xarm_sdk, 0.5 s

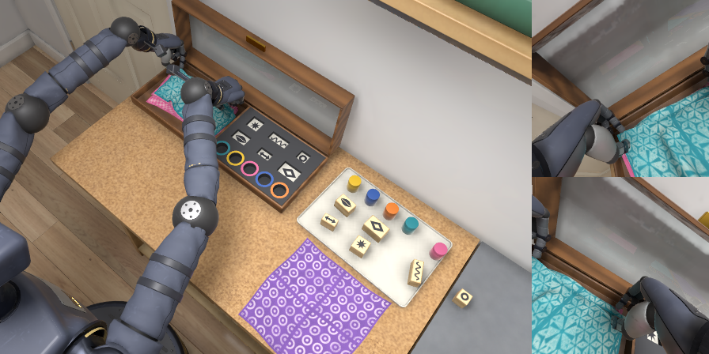R 763 53 51, 12 11 -99, 99 -11 10, 5, tips 15 33 124, 16 61 126, 6 44 74, -10 40 66, -22 39 59. L 790 248 49, 2 -12 -99, -100 9 -3, 5, tips 15 -32 124, 15 -61 125, 6 -44 74, -10 -40 66, -21 -39 59. Base. Camera 123 -504 1081, 43 27 -86, 57 -82 2
right.set_servo_cartesian([763.1, 52.7, 50.7, 174.0, -6.8, 84.7])
right.set_gripper_position(43)
right.move_thumb(15.2, 32.7, 124.3)
right.move_index(15.8, 61.4, 125.6)
right.move_middle(6.5, 43.8, 74.3)
right.move_ring(-9.8, 40.3, 65.7)
right.move_little(-21.5, 39.1, 59.3)
left.set_servo_cartesian([790.3, 247.6, 48.6, -178.3, -6.9, -95.3])
left.set_gripper_position(48)
left.move_thumb(15.0, -31.9, 124.1)
left.move_index(15.5, -60.9, 125.1)
left.move_middle(6.4, -43.7, 74.0)
left.move_ring(-9.7, -40.2, 65.6)
left.move_little(-21.5, -39.1, 59.4)
base.move(0.0, 0.0, 0.0)

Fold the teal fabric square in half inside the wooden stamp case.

right.set_servo_cartesian([760.4, 54.0, 49.2, 174.8, -7.3, 84.5])
right.set_gripper_position(44)
right.move_thumb(15.3, 32.4, 124.4)
right.move_index(15.9, 61.2, 125.1)
right.move_middle(6.4, 43.4, 74.7)
right.move_ring(-9.8, 40.3, 65.8)
right.move_little(-21.3, 39.1, 59.3)
left.set_servo_cartesian([795.3, 247.1, 49.0, -174.5, -7.0, -95.3])
left.move_thumb(14.4, -31.9, 124.4)
left.move_index(15.1, -61.4, 125.2)
left.move_middle(6.3, -43.8, 73.2)
left.move_ring(-9.7, -40.2, 66.2)
left.move_little(-21.4, -38.9, 59.9)
